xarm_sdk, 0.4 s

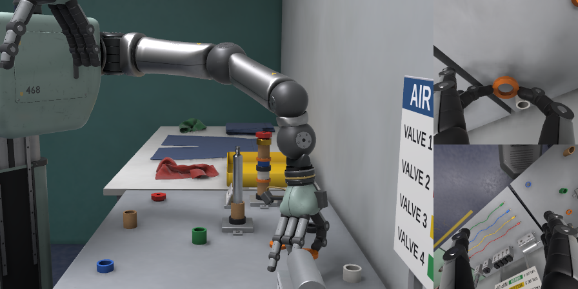R 434 -220 437, 0 0 -100, 0 100 0, 126, tips 0 -75 145, 23 74 147, 0 74 147, -23 74 147. L 713 158 45, 16 -2 -99, 12 99 0, 38, tips 0 28 129, 23 -90 140, 0 -27 131, -23 -83 143. Base. Camera 1152 -734 445, -59 79 -18, 80 60 0
right.set_servo_cartesian([434.0, -220.5, 437.0, 179.9, -0.2, 180.0])
right.set_gripper_position(850)
right.move_thumb(0.0, -75.3, 145.1)
right.move_index(23.0, 73.6, 146.7)
right.move_middle(0.0, 73.6, 146.7)
right.move_ring(-23.0, 73.6, 146.7)
left.set_servo_cartesian([713.0, 157.6, 44.7, -179.8, 9.1, 173.2])
left.set_gripper_position(253)
left.move_thumb(0.0, 28.0, 128.9)
left.move_index(23.0, -89.6, 139.5)
left.move_middle(0.0, -27.2, 130.7)
left.move_ring(-23.0, -83.1, 142.9)
base.move(0.0, 0.0, 0.0)

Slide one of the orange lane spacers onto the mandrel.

right.set_servo_cartesian([433.3, -219.0, 437.5, 180.0, -0.1, 180.0])
left.set_servo_cartesian([645.7, 196.5, 106.9, -179.7, 9.0, 180.2])
left.set_gripper_position(155)
left.move_thumb(0.0, 24.0, 127.8)
left.move_index(23.0, -80.2, 144.0)
left.move_middle(0.0, -20.9, 128.8)
left.move_ring(-23.0, -78.2, 145.3)
base.move(-0.1, 0.0, 0.0)
